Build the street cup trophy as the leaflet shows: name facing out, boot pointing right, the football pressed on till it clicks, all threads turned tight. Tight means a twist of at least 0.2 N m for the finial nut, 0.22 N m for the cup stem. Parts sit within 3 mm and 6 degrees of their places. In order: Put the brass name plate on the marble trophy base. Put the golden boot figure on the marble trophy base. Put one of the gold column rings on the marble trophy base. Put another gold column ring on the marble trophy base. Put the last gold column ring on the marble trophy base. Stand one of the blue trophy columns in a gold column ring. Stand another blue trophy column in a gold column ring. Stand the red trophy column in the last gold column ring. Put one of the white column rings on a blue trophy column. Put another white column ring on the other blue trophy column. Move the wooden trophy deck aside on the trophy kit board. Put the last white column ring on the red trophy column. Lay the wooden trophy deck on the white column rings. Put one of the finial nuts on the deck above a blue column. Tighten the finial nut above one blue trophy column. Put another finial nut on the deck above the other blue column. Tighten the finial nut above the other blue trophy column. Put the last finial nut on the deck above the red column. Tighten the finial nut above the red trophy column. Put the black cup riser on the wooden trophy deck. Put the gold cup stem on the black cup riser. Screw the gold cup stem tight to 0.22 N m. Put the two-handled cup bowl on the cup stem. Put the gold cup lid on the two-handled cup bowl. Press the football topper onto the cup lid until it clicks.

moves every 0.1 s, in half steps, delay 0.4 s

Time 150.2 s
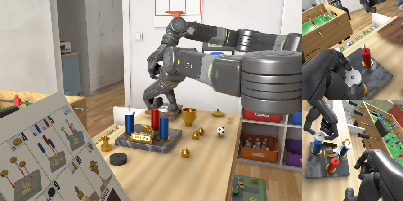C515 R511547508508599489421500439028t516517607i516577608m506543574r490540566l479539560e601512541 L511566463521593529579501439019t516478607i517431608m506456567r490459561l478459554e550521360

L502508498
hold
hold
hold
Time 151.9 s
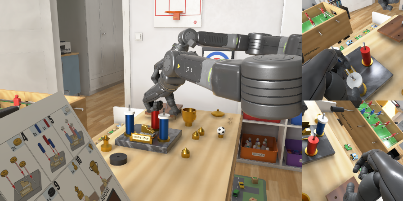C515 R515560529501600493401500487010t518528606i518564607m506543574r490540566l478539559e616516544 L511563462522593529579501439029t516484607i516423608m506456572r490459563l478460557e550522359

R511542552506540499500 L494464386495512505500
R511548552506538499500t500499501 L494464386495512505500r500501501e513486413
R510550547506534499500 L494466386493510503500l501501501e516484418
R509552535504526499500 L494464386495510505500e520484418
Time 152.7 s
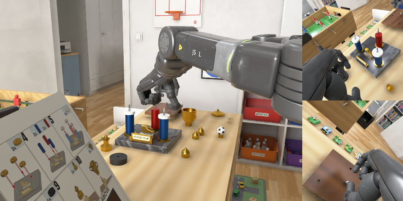C515 R519578548500600500406500534011t518528607i517565608m506543574r490540566l478539560e620517545 L508550422519596521571501429029t516484607i516423608m506456574r490460566l479461559e553515328

L494464386495510505500
L492468386493510505500
L493466384495510505500
L493466384495512505500e535490450
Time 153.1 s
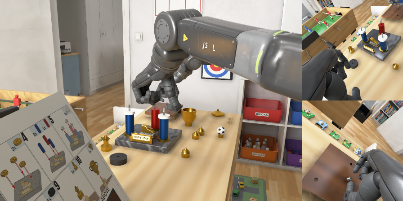C515 R519580549500600500406500535011t518528607i517565608m506543574r490540566l478539560e619517545 L507544400517597516565501424029t516484607i516423608m506456574r490460566l479461560e559514314

L495466384495512505500
L494466386495510505500
L495468390495510505500
L495474409497508505500
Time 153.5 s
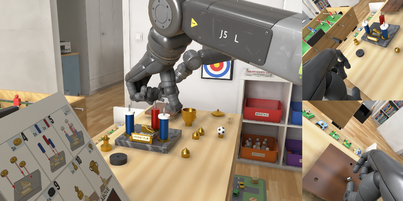C515 R518581549500600500406500535011t518528607i517565608m506543574r490540566l478539560e619518545 L505538377515598512560501420029t516484607i516423608m506456574r490460566l479461560e566513303

L499480432497506503500
L500490463
L501494486
hold
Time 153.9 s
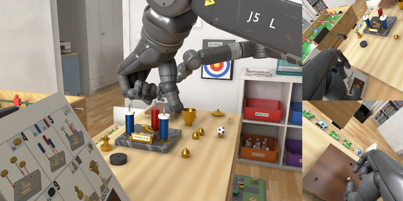C515 R519581549500600500406500535011t518528607i517565608m506543574r490540566l478539560e619518545 L504533360512599508555501416029t516484607i516423608m506456574r490460566l479461560e571512296

hold
hold
R502516498
R502534498
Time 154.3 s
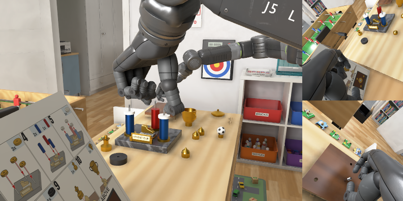C515 R519581549500600500406500535011t518528607i517565608m506543574r490540566l478539560e619518545 L503532355512599507554500416029t516484607i516423608m506456574r490460566l479461560e572511295

R502540498500498498500
R500524498
R500510498
hold
hold
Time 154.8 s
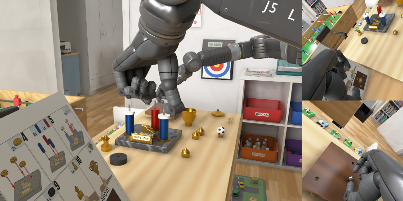C515 R519585549500600500406500535011t518528607i517565608m506543574r490540566l478539560e618518545 L503532355512599507554500416029t516484607i516423608m506456574r490460566l479461560e572511295

hold
Rt500505500i501495500
hold
Ri501495500
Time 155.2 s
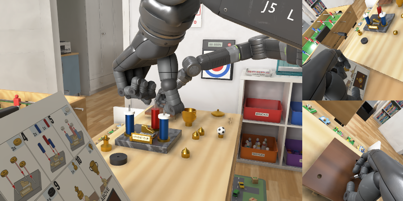C515 R519588549500600500406500534011t518528607i517565608m506543574r490540566l478539560e617518545 L503532355512599507554500416029t516484607i516423608m506456574r490460566l479461560e572511295

Rt500502500i500495500
Rt500501500i500495500
Rt500502500i500495500
Rt500503500i501495500
Rt500503500i501495500
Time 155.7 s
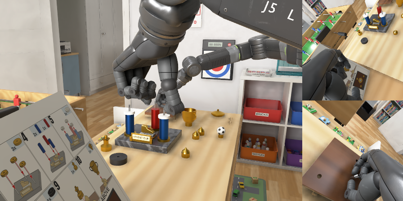C515 R519588549500600500406500535003t518533607i518560608m506543574r490540566l478539560e617518545 L503532355512599507554500416029t516484607i516423608m506456574r490460566l479461560e572511295

Rt500503500
Rt500503498i500496498r500500499l501500499
R502498498t501512492i502489492m500500498r500500497l501500498
Rt503519487i504483486m500500497l501500497
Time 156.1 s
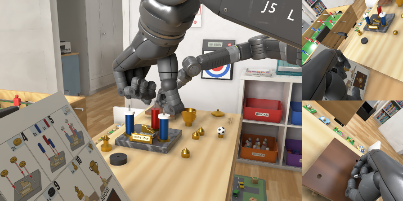C515 R518588549500600500406500535000t518535607i519554608m506543574r490540566l478539560e617518545 L503532355512599507554500416029t516484607i516423608m506456574r490460566l479461560e572511295

R502494498t503520485i505481484m500500497r500500497
R502488498t503521485i505480484m500500497r500500497l501500497
R502474498t503518489i504483488m500500497r500500497
R503452497t502513492i503486491m500500497r500500497l500500498
R501426486500502502500t501509495i502489493m500500497r500500497l500500498
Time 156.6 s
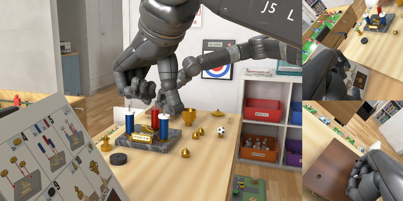C515 R519588549500600500406500535000t517537606i519553608m506543572r490540564l479539558e618518545 L503532355512599507554500416029t516484607i516423608m506456574r490460566l479461560e572511295

R501404469500506502500t502510494i503488492m500500497l500500498
R500398445500512500500t502512493i503487491m500500497r500501497l500501498
R499406422500516500500t502514492i503485490m500500497l500501498
R499422403500520500500t503516490i504484488
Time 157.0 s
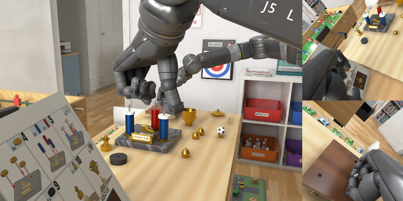C515 R519582549500600500406500535000t517537606i519553608m506543568r491540560l479539555e619518545 L503532355512599507554500416029t516484607i516423608m506456574r490460566l479461560e572511295

R499436391500522500500t502518488i504482486m500501498r499501499l500501499
R499446385500524498500t503520486i505480484e440486493
R500454381500526498500t503521486i505480483m500501499r499501499l500501499e427480488
R500462379500526500500r500501499l500501499e418476480
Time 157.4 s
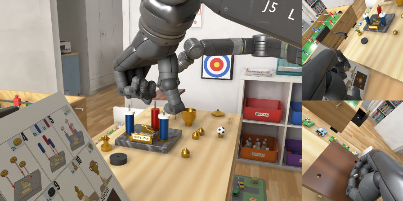C515 R519563535500600500410500544000t518537606i519553608m506543564r491541557l479540552e618517545 L503532355512599507554500416029t516484607i516423608m506456574r490460566l479461560e572511295

R500470377500526500500r500502499e408474472
R498474377500526500500e398474461
R499478375500526500500e394470452
R499484375500526500500
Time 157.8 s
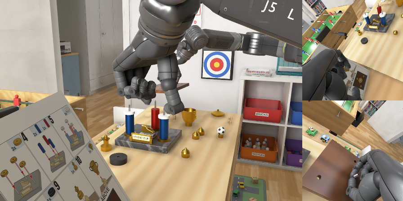C515 R518555516500600500418500557000t517537606i519553608m506545563r490542556l478541551e605513542 L503532355512599507554500416029t516484607i516423608m506456574r490460566l479461560e572511295

R499486375500526500500
R499492375498526500500e394470415
R499496373498526500500e402452405 L502498498
R500500377500526500500e415432393
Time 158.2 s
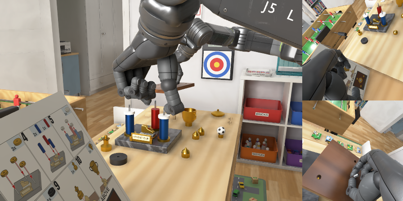C515 R518551492499600500429499570000t517537606i519553608m506545563r490543556l478542551e585508533 L503532355512599507554500416029t516484607i516423608m506456574r490460566l479461560e572511295

R500504377500526500500e424424381
R500506379500526500500e438428372
R500514379500526500500e447438361
R500516379500526500500e459442352
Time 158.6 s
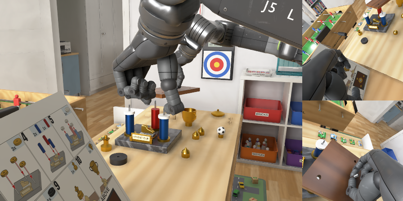C515 R517550465500600500444500583000t517537606i519553608m506545563r490543556l478542551e566500515 L503532355512599507554500416029t516484607i516423608m506456574r490460566l479461560e572511295

R500526379498526500500e467462353
R499530383498524502500e476478356
R500542387498524502500e478508366
R498554395500522500500e478536376
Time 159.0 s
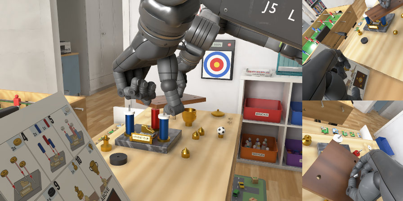C515 R517552444500600501457499590000t517537606i519553608m506545563r490543556l478542551e555487489 L503532355512599507554500416029t516484607i516423608m506456574r490460566l479461560e572512295

R499568403500520500500e477570392
R500584424500516500500e474604425
R501596451498510502500e474624459
R501594478498506502500e481618484
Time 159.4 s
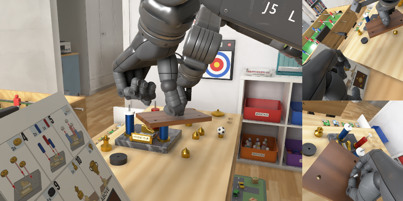C515 R516561419500600500475499597000t517537606i519553608m506545563r490543556l478542551e551486462 L503532354512599508554500416029t516484607i516423608m506456574r490460566l479461560e572511295

R501578494e491594496
R504552501e496562499
hold
R502504500
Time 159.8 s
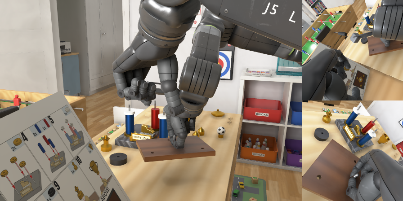C515 R516577408500600500483500599000t517537606i519553608m506545563r490543556l478542551e546507452 L503532354512599508554500416029t516484607i516423608m506456574r490460566l479461560e572511295

hold
hold
hold
hold
